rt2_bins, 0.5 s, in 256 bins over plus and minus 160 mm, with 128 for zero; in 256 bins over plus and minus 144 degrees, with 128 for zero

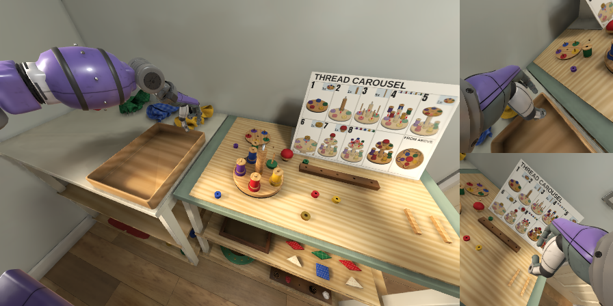R 534 -345 231, 0 0 -100, 99 17 0, 12, tips 17 28 106, 18 66 108, 6 43 74, -10 40 66. L 607 325 118, 0 0 -100, -97 26 0, 26, tips 15 -18 124, 16 -75 126, 6 -43 74, -10 -40 66. Base. Head 20 43. Camera 190 28 436, 69 24 -68, 33 -94 0

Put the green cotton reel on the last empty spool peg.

0 128 128 128 128 128 128 222 128 128 128 128 128 128 128 128 128 128 128 128 155 22 119 128 128 128 187 128 128 128 128 128 128 128 128 128 128 128 128 128 128 128 128 128
